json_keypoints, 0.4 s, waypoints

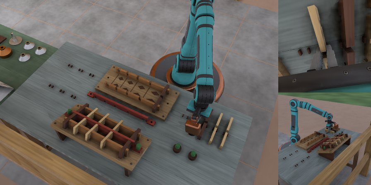R 499 385 26, 0 0 -100, -29 96 0, 11. Camera 1168 652 1175, -41 -42 -81, -71 70 0
{"arm": {"points": [499.4, 384.9, 145.7, 504.0, 369.9, 25.8, 494.9, 399.8, 25.7]}}

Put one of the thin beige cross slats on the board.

{"arm": {"points": [499.6, 383.7, 162.1, 502.7, 374.1, 42.1, 496.9, 393.3, 42.1]}}
